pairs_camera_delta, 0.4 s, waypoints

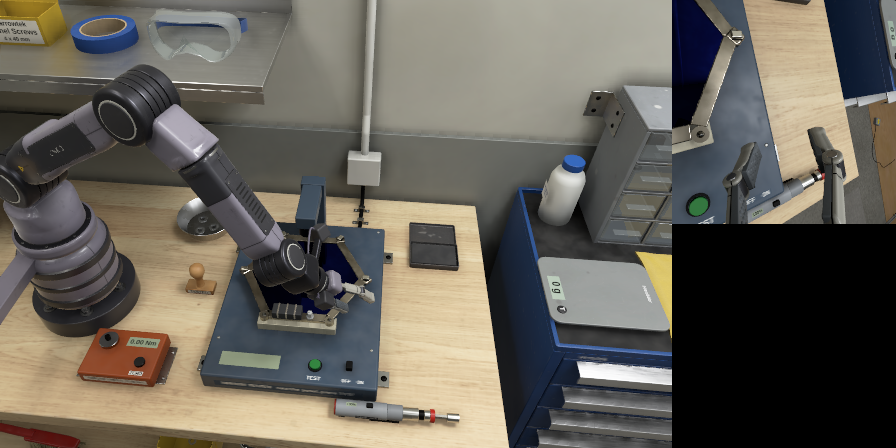R 32 134 899, 57 39 72, 82 -39 -43, 42. Camera 887, 0 -73 -69

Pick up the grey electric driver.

position x=+34 y=+33 z=-20 rotation rx=+18.0 ry=+22.3 rz=+18.8 grip=+3
